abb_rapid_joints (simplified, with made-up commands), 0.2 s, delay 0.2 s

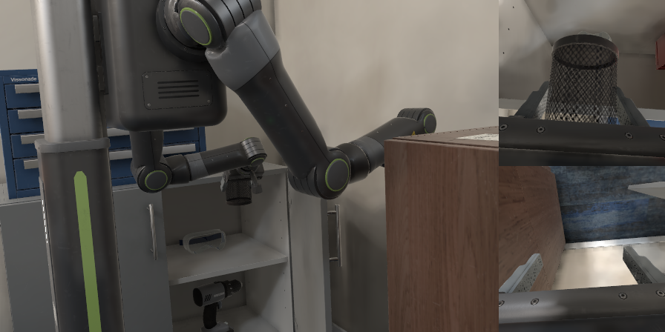R joints 35 -8 72 -5 -105 11, 579 -108 687, 2 0 -100, 0 100 0, 110. L joints 3 25 95 -29 -92 82, 432 543 692, 8 81 -59, -99 10 0, 80. Torso joints 609. Camera -227 -1019 989, 41 90 -14, 91 -42 -6
T_ROB_R: MoveAbsJ [35.2,-8.1,72.4,-4.6,-105.0,11.4], v10, fine, tool0;
T_ROB_R: g_MoveTo 110.0;
T_ROB_L: MoveAbsJ [3.4,24.8,95.3,-29.1,-92.3,81.9], v10, fine, tool0;
T_ROB_L: g_MoveTo 79.7;
Set_torso [608.8];

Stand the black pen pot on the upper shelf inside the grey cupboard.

T_ROB_R: MoveAbsJ [35.3,-8.1,72.3,-4.6,-104.9,11.4], v10, fine, tool0;
T_ROB_L: MoveAbsJ [-3.4,25.2,84.8,-29.1,-75.4,89.5], v300, fine, tool0;
T_ROB_L: g_MoveTo 75.7;
